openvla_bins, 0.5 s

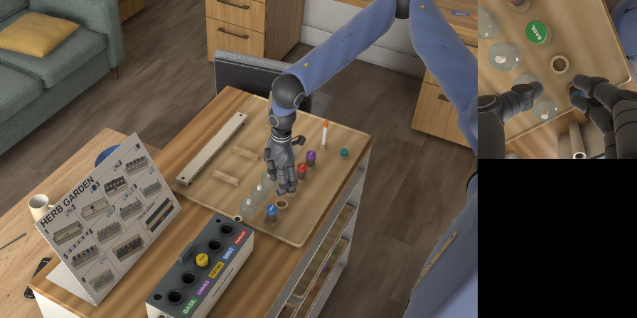R 121 72 1804, 0 73 68, 42 62 -67, 38, tips 0 -31 177, 15 30 178, -15 30 178. Base. Camera 1407, 0 -73 -68

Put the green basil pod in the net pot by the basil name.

165 106 174 129 127 126 65 128 128 128 128 128 128 128 128 128 128 128 128
